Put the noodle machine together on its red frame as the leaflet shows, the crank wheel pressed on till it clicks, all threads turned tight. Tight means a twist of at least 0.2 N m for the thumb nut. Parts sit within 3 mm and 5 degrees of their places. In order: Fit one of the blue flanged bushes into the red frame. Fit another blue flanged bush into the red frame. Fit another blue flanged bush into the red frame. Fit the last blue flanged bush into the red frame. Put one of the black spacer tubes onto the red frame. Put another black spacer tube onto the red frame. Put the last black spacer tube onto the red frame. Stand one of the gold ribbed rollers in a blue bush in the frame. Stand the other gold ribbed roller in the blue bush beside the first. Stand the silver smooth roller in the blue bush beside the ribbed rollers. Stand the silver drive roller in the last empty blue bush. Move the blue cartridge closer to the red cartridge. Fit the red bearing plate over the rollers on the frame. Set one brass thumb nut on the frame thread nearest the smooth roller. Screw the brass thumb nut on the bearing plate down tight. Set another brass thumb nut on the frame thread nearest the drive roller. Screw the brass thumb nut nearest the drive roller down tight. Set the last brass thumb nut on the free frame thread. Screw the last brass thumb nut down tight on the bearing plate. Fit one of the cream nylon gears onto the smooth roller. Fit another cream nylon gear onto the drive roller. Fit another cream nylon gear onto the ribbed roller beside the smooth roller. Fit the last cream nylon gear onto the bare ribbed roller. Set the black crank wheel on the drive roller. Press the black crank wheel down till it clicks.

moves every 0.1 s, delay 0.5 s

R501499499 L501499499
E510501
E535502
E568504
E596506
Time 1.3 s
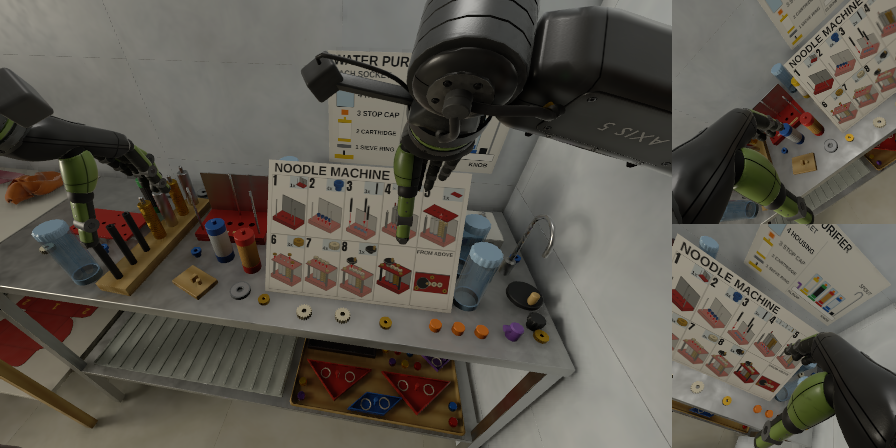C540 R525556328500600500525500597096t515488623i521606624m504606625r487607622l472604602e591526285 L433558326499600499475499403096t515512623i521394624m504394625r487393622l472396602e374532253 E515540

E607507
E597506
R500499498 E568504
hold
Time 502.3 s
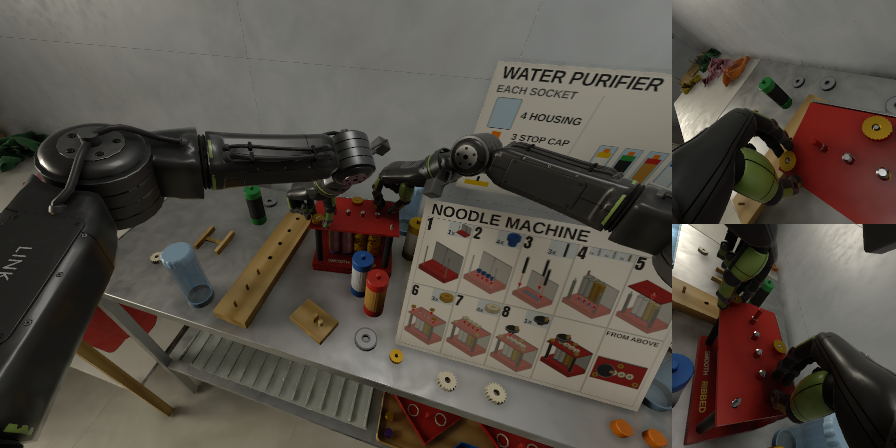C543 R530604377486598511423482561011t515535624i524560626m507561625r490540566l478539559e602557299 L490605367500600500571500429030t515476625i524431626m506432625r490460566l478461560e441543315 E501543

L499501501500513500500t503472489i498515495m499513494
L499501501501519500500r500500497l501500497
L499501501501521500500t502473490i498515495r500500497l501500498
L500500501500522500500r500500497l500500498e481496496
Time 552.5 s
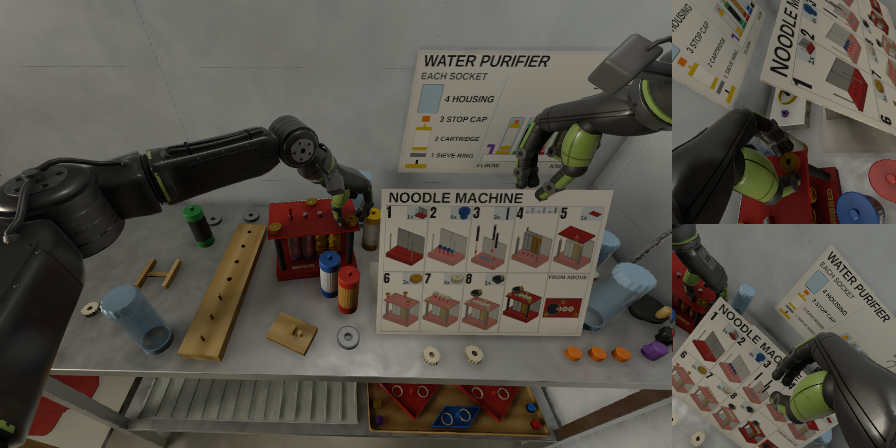C543 R568556329500600500485500599013t515533624i524560626m507561625r490540566l478539559e628533260 L508604364499600500417500445028t515474624i524431626m507431625r490459562l478460556e424554312 E501543

L500498499500449500500
L500499499499449500500r500501501l500501501e547498504
L499500498499448500500
L498499498499447500500
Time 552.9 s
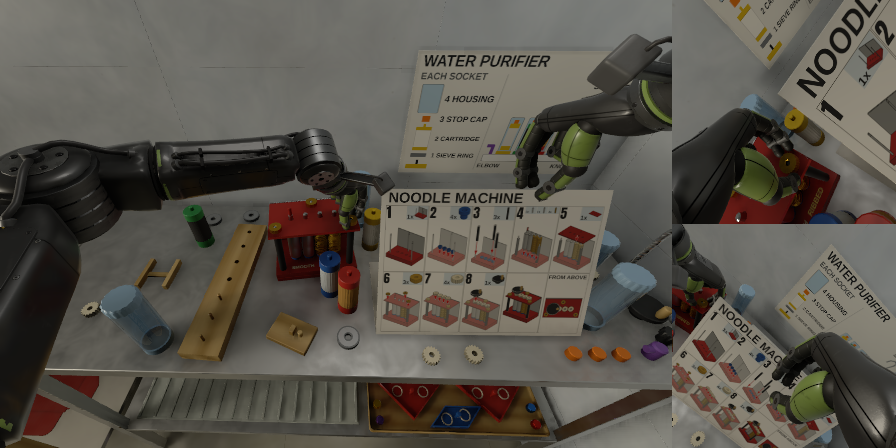C543 R568556329500600500485500599013t515533624i524560626m507561625r490540566l478539559e628533260 L509604364500600500463500407028t515474624i523431626m507431625r490459564l478460558e427548312 E501543

L499499497499448500500
L499500497499452500500
L499500497499458500500
L499500497499465500500
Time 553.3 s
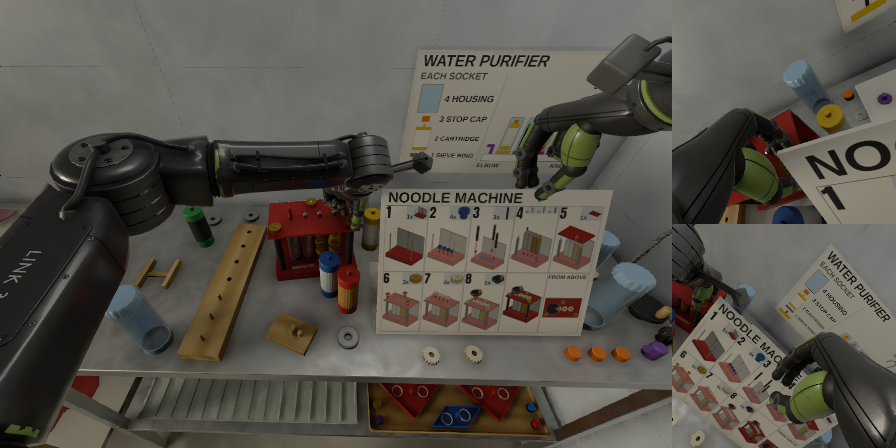C543 R568556329500600500485500599013t515533624i524560626m507561625r490540566l478539559e628533260 L508604365500600500536500407028t515475624i523431626m507431625r490460566l478461560e442546314 E501543

L499500497500480500500
L499500498500493500500
hold
hold
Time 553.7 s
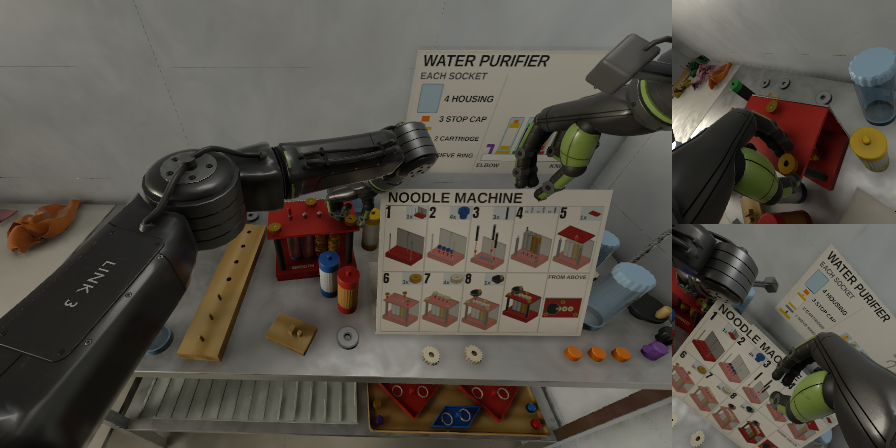C543 R567556329500600500485500599013t515533624i524560626m507561625r490540566l478539559e627533260 L508604364500600500589500455028t515475624i523431626m507431625r490460566l478461560e463550313 E501543

L498499498500502500500t500495500i500506500m500505500
L499498498500503500500
L499498499500503500500t500495500i500507500m500505500e498496499
L498499499500507500500t500499500i500502500m500501500e494495502
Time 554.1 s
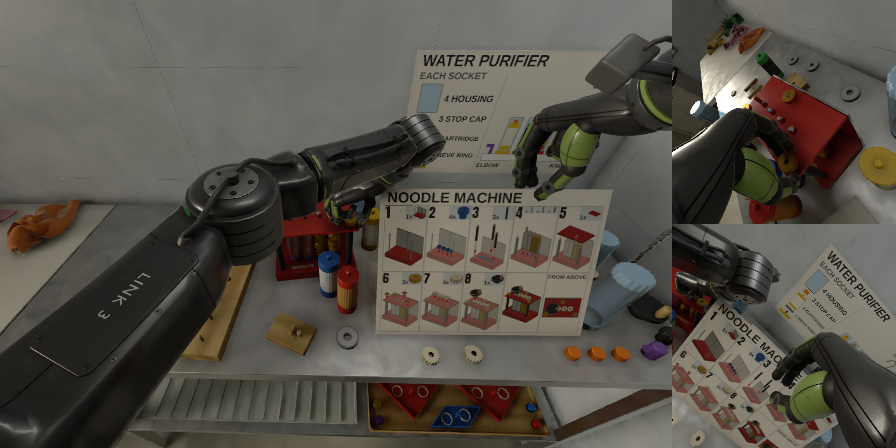C543 R567556329500600500485500599013t515533624i524560626m507561625r490540566l478539559e627533260 L508604364500600500598500479028t515475624i523431626m507431625r490460566l478461560e474552310 E501543

L498499499501520500500t501495499i500504499m500502499r500500499l501499499
L499499500501534500500t501489497i499506498m500504498r500500497l501500497
L499498500500544500500t501487496i499507497m500505498l501500497
L499498500500548499500t501490497i499506498m500503499r500500497l501500497
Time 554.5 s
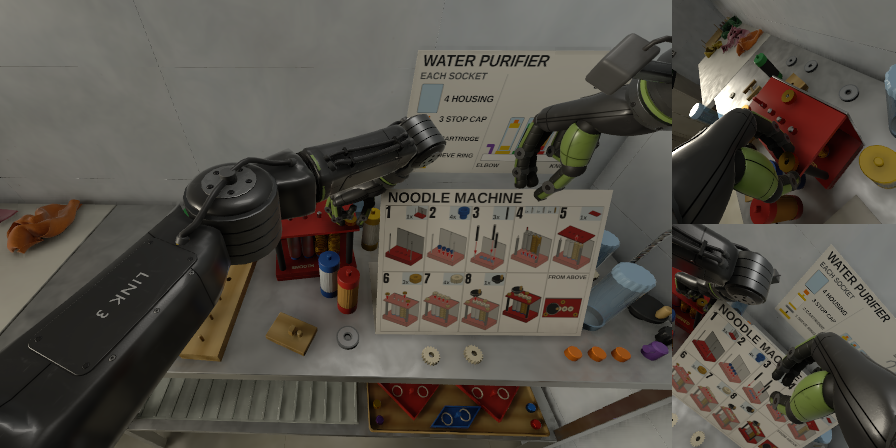C543 R567556329500600500485500599013t515533624i524560626m507561625r490540566l478539559e627533260 L508604364500600500597500476021t515472625i524435626m507435626r490460566l478461560e474552310 E501543

L499498500501550499500t501489497i499506498m499504499r500500497l501499497
L499497500501551500500t501488496
L499497500501552500500r500500497l500500498
L499497501500551499500t501488497r500499497l500500498
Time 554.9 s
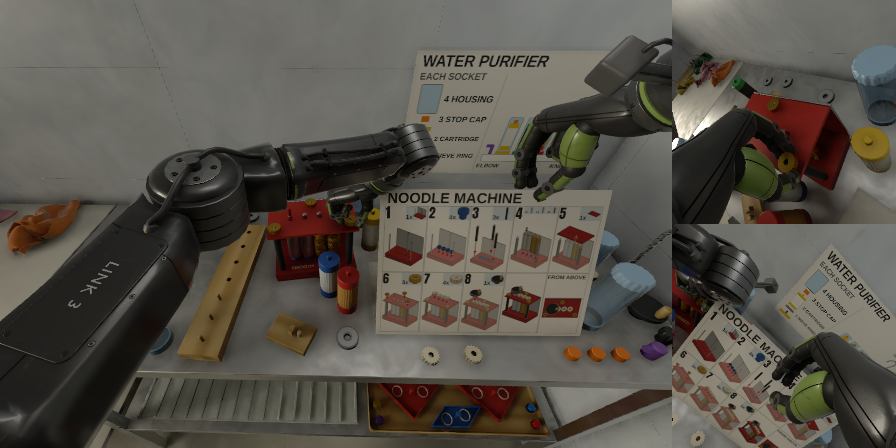C543 R567556329500600500485500599013t515533624i524560626m507561625r490540566l478539559e627533260 L508604364500600500582500443019t515470624i524437626m507437625r490460564l479461558e464550313 E501543

L499497501500550499500
L499497500501549499500r500499498l500499498
L499497500501546499500
Re500500500 L499497501500542499500e488507497
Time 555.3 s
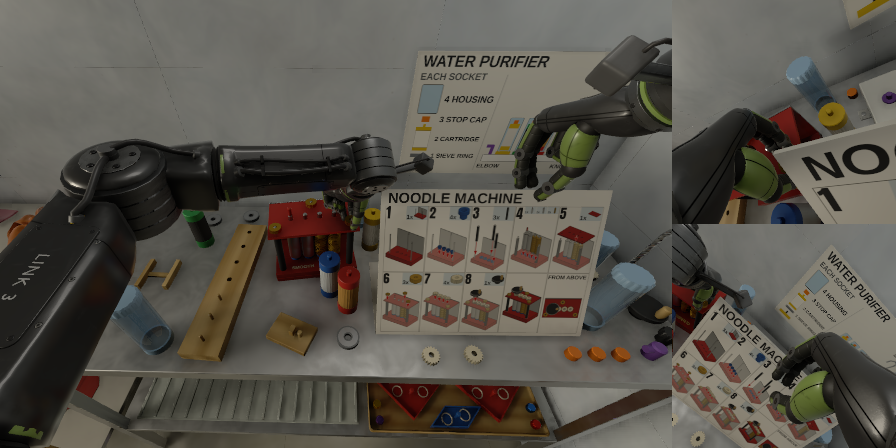C543 R568556329500600500485500599013t515533624i524560626m507561625r490540566l478539559e628533260 L508604364499600500521500402018t515470624i523437625m506438625r490460561l479460555e443548314 E501543

L499497501500540499500i499507498r500499499l500499499
L499497500500539499500
L499497500500539499500
L499498500500540499500t499489497r499499499e520511505
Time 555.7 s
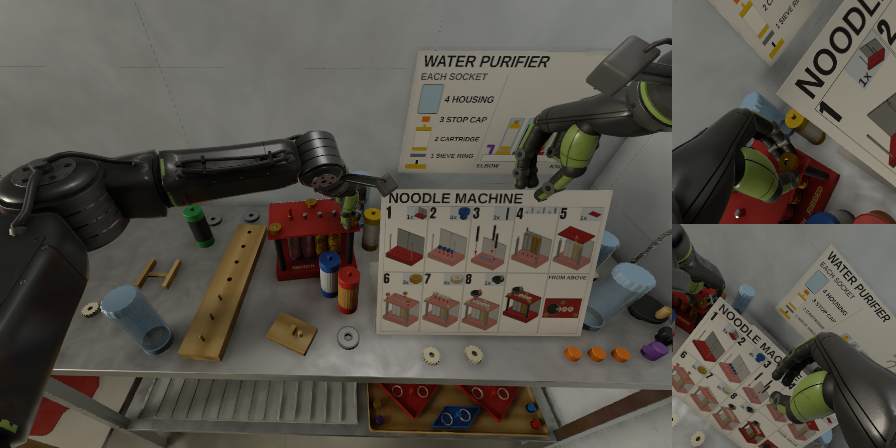C543 R568556329500600500485500599013t515533624i524560626m507561625r490540566l478539559e628533260 L508605364499600500450499413018t515470624i523437626m506438625r490459558l479460552e427551312 E501543

L499498500500543499500
L500498500500543499500
L500498499500537499500
L499498499500529500500
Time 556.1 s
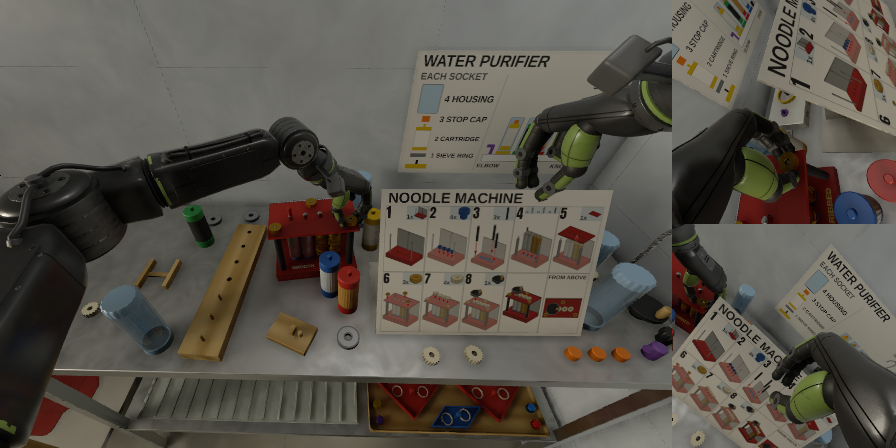C543 R568556329500600500485500599013t515533624i524560626m507561625r490540566l478539559e628533260 L508604364499600500410499456018t516470624i523436626m506438625r490458557l478459551e424556311 E501543

L499498499499524500500t498489496m501503498r500499500
L499499499499523500500
L499499498500518500500t497490497i499509497
L499498497500509500500
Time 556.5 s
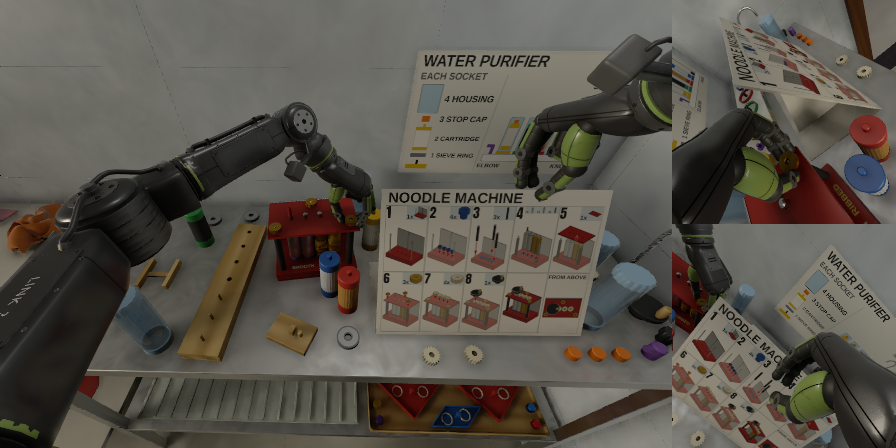C543 R568556329500600500485500599013t515533624i524560626m507561625r490540566l478539559e628533260 L508604364500600501401500516018t516470624i524436626m506438625r490458556l478459551e435560314 E501543

hold
hold
L499498498500500501500
hold
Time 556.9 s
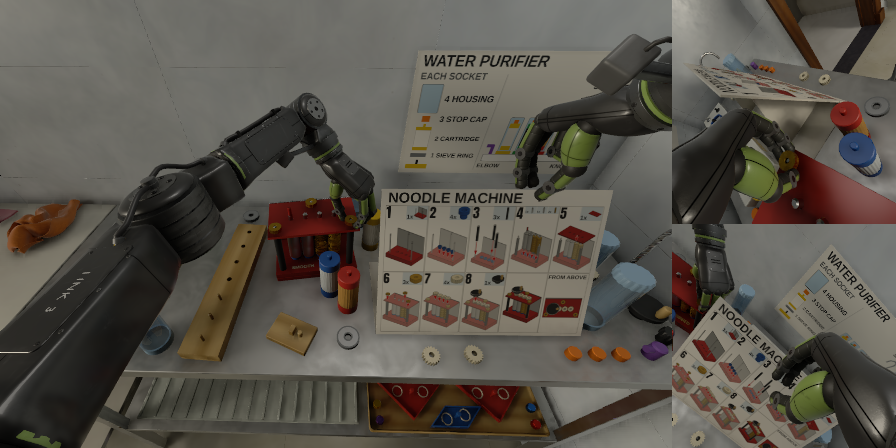C543 R568556329500600500485500599013t515533624i524560626m507561625r490540566l478539559e628533260 L508604365501600500413500549018t516469624i524436626m507437625r490457556l478459551e453558314 E501543

hold
L499498498499497500500t500495499i499504499m500502500
L499498498499492500500t500499500i500501500m500501500
L499498499500483500500t500502500i500498500m500498500e465505503
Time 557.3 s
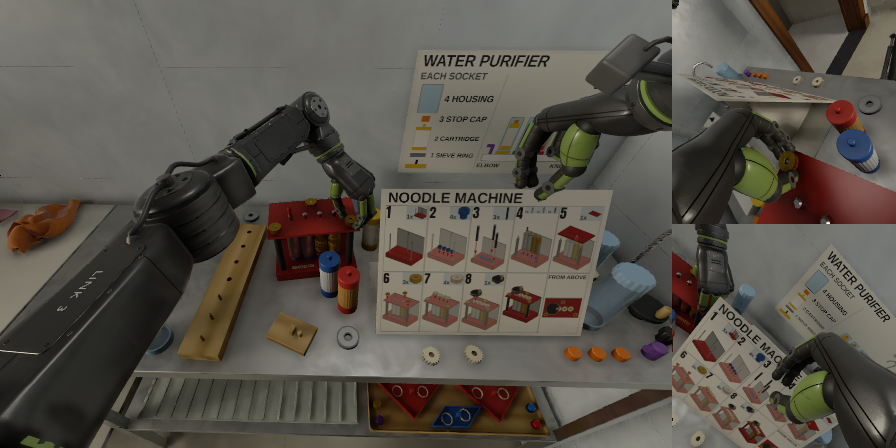C543 R568556329500600500485500599013t515533624i524560626m507561625r490540566l478539559e628533260 L508604365501600500416500554018t514469624i524436625m507437625r490457556l478459551e458557314 E501543

L498498499500475500500t500503500i500496500m500496500
L498499498499471500500
L499499498499466499500m500498500e457502496
L500498498500460499500
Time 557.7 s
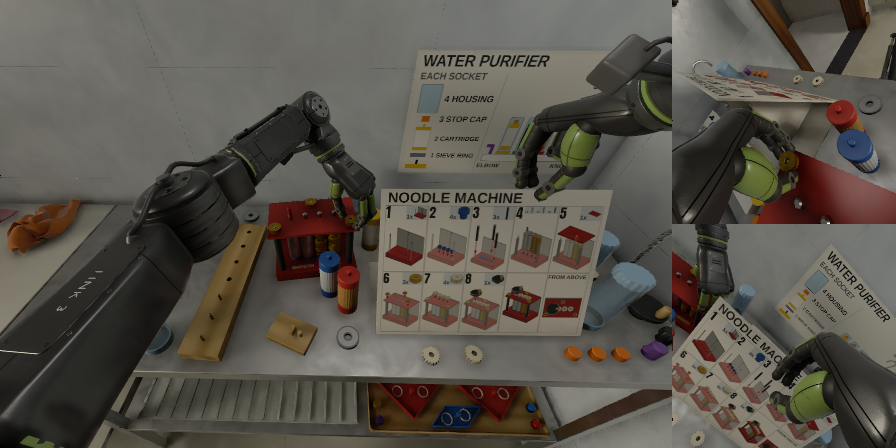C543 R568556329500600500485500599013t515533624i524560626m507561625r490540566l478539559e628533260 L508604365500600500414500552019t514470624i524436626m507437625r490457556l478459551e457557314 E501543

L500498498500456500500m500499500r500501502l500501501
L500497498500458499500t501501500r500502506l501502505
L500498498499461499500r500501505l500501504
L500499498499462499500t501501500l500501503
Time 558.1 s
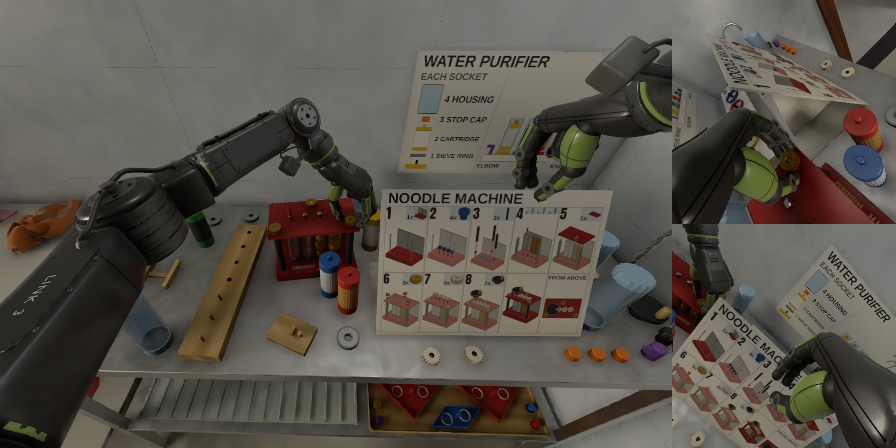C543 R568556329500600500485500599013t515533624i524560626m507561625r490540566l478539559e628533260 L508604365499600500401499517025t514473624i524432626m507433625r490457556l478459551e441560314 E501543

L500499499499461499500t500501500r500500502l500500502e500494500
L499499499500460499500r500500502
L499499499500457500500r500500502l501500502
L499499499500453500500r500500502
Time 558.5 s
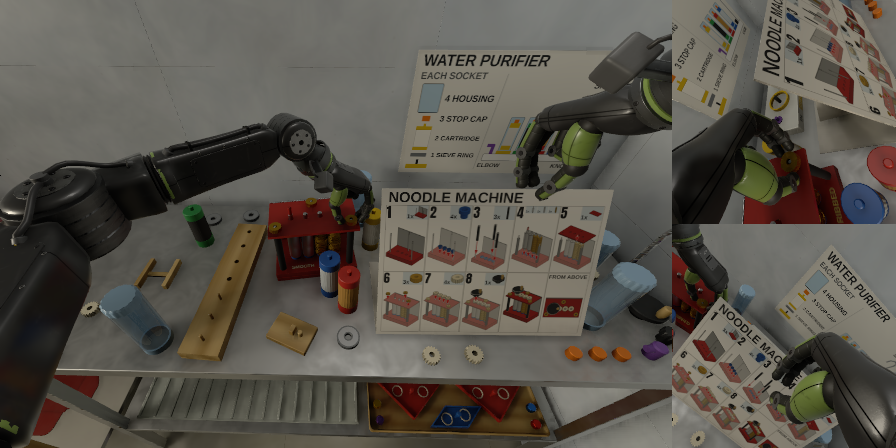C543 R568556329500600500485500599013t515533624i524560626m507561625r490540566l478539559e628533260 L508604365499600501410500457026t515473624i524432626m507432625r490459560l478460554e426555312 E501543

L500498499500450500500l501500502
L500498499499449500500
L500499499499448500500r500501501
L499500498499448500500
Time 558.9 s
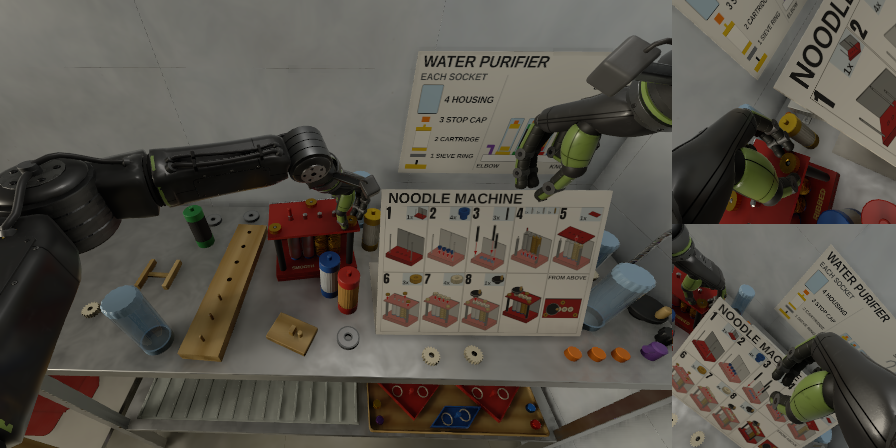C543 R568556329500600500485500599013t515533624i524560626m507561625r490540566l478539559e628533260 L508604364500600500448500415027t515474624i524432626m507432625r490459563l478460557e425551312 E501543

L499499498499448500500r500501501e551503498
L499499498499449501500
L499499497499453501500
L499500496499458500500
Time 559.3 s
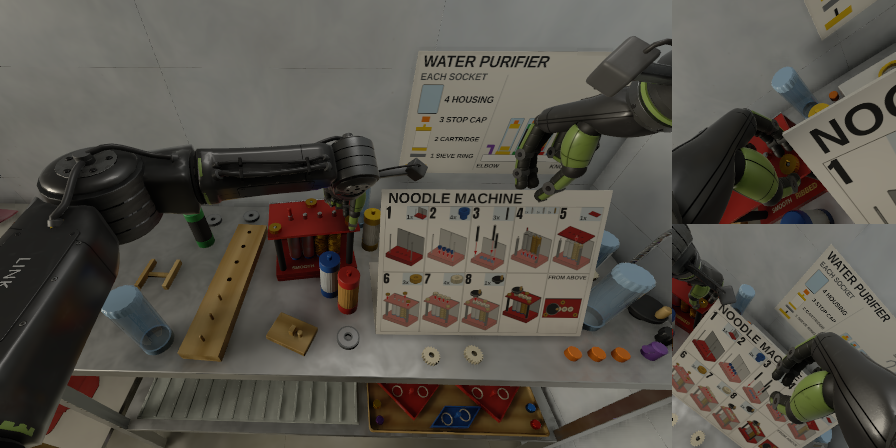C543 R568557329500600500485500599013t515533624i524560626m507561625r490540566l478539559e628533260 L508604364500600500518500402028t515475624i524432626m507432625r490459565l479461559e437550314 E501543

L498500497500465500500
L498499498500479500500
hold
hold
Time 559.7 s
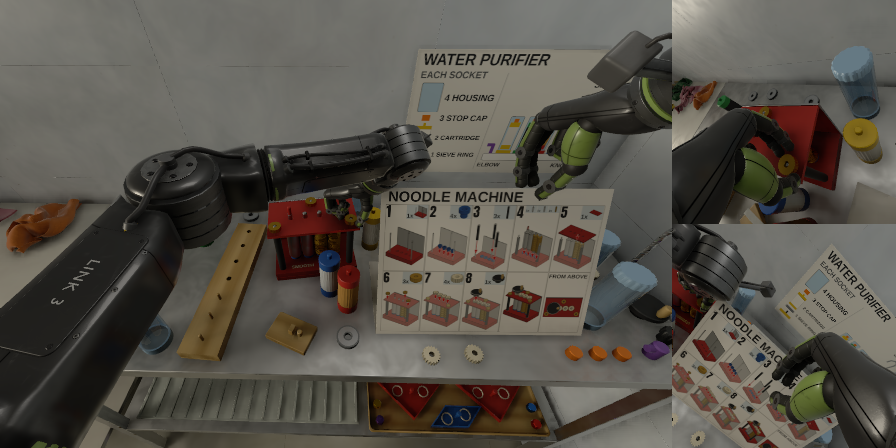C543 R568556329500600500485500599013t515533624i524560626m507561625r490540566l478539559e627533260 L508603365500600500581500441028t515475624i524432626m507432625r490460566l479460559e458551314 E501543

hold
hold
hold
L499499498
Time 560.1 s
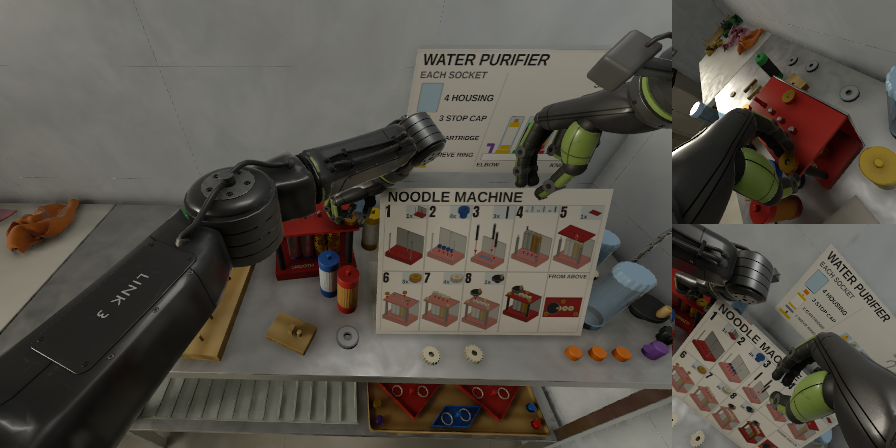C543 R567556329500600500485500599013t515533624i524560626m507561625r490540566l478539559e627533260 L508603364500600500598500479028t515475624i524432626m507432625r490460566l479460559e473553310 E501543

hold
hold
Li499502500m499501500
L499499498500501500500t500496500i499506500m499505500
L499499498500502500500
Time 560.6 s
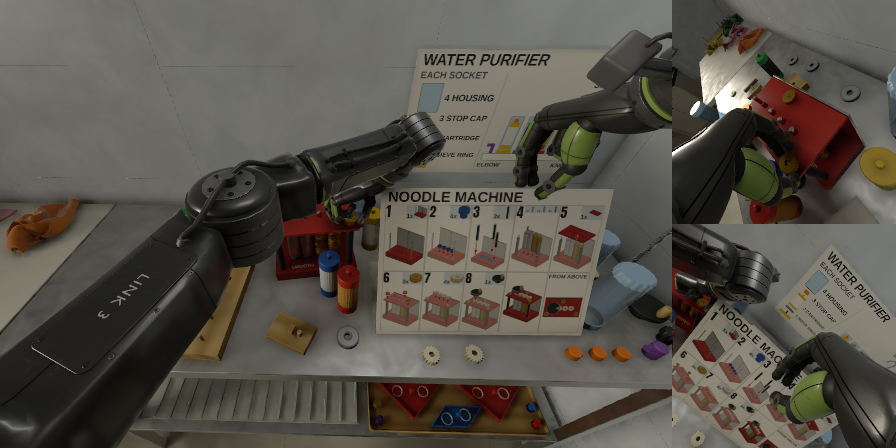C543 R567556329500600500485500599013t515533624i524560626m507561625r490540566l478539559e627533260 L508603364500600500598500478028t515475624i524432626m507432625r490460566l479460559e474553310 E501543

L499499499500503500500t500496500i500505500m500505500
L499499499500507500500t500501500i500502499m500501500
L499499499501520500500t501496499i500504499m500502499e478496507
L499499499501534500500t501491498i499506498m500503498r500500497l500500497
L499498500500544500500t500493499i499505499
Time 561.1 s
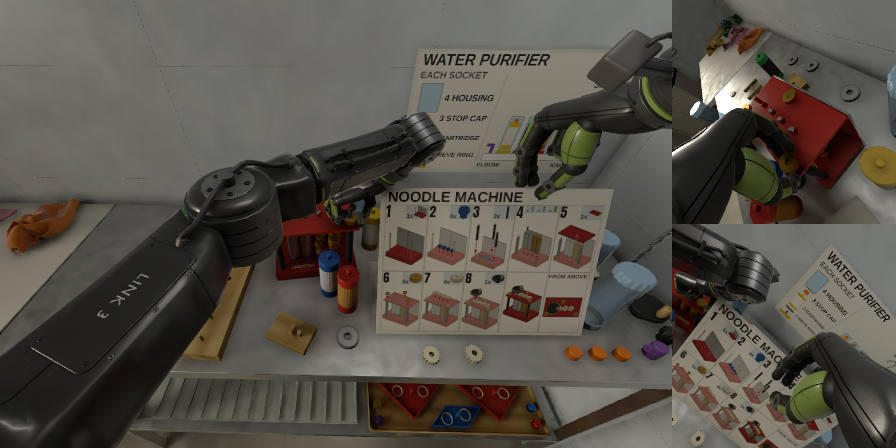C543 R567556329500600500485500599013t515533624i524560626m507561625r490540566l478539559e627533260 L508603364500600500597500478025t515474624i524434626m506434625r490460566l479460559e473553310 E501543

L499498500500549500500t500493498r500500497e453492507
L499498500501551499500t500492498r500500497l501499498
L499498500501551499500i500505498l501499498e453493501
L499498499500551500500t500491498r500500497l501499498
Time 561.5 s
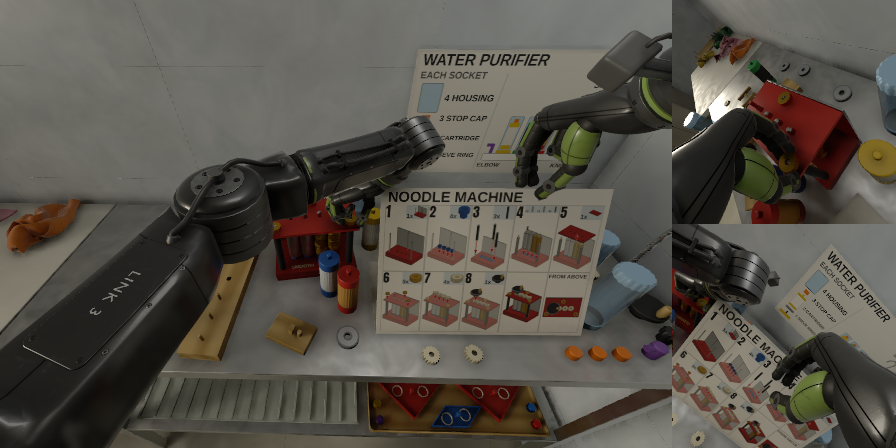C543 R567556329500600500485500599013t515533624i524560626m507561625r490540566l478539559e627533260 L508604364500600500593500464021t515472624i524436626m506436625r490460566l479460559e468553311 E501543

L499498499500551500500t500489497m500503499r500499497l500500498
L499498500500551499500t500488497i499505499l500500498
L499498500500551499500i499506499m500504499r500499497l500500498e470505494
L499498500501549499500l500499498e479500495
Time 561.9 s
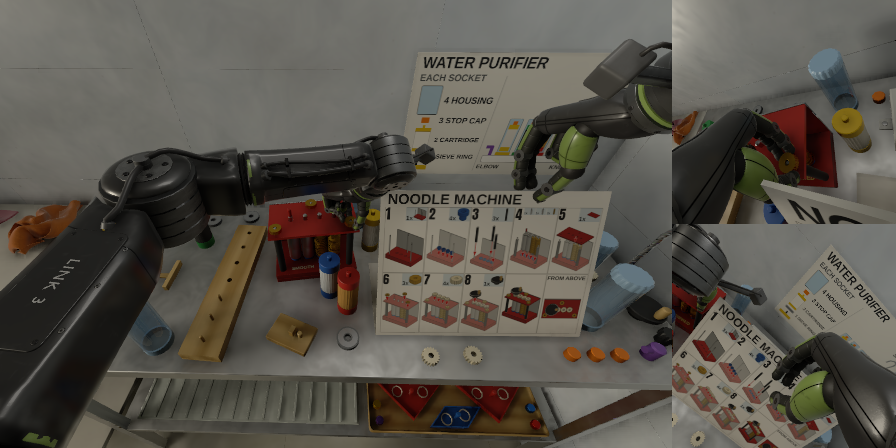C543 R567557329500600500485500599013t515533624i524560626m507561625r490540566l478539559e628533260 L508605364500600500548500412019t515472624i523437626m506437624r490460562l479460556e448551315 E501543

L499498500501543499500i499507498r500499498
L499498500500540499500
L499498500500539499500
L499498500500540499500r499498499
